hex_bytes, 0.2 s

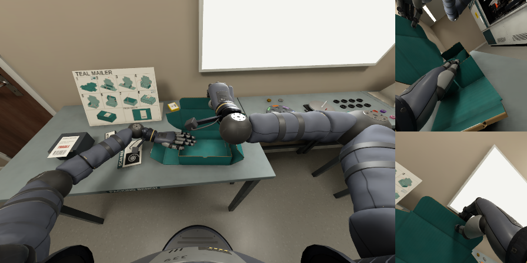R 50 286 421, -7 70 71, -8 -72 69, 3, tips 15 34 124, 21 54 126, 3 51 125, -13 50 122, -27 55 109. L -93 557 372, 49 87 -9, -87 49 0, 27, tips 50 -105 75, 27 -144 97, 4 -150 106, -18 -144 98, -40 -125 83. Base. Head 0 48. Camera 1413, 0 74 67, 100 0 0

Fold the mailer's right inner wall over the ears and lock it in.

7F386683E8947FA81FE8B7FE7D98058018278067FE82D8057FE83A80580081A800800800800800800800B6780B7F47EB80080080080080080080080080080280D802800800800800800
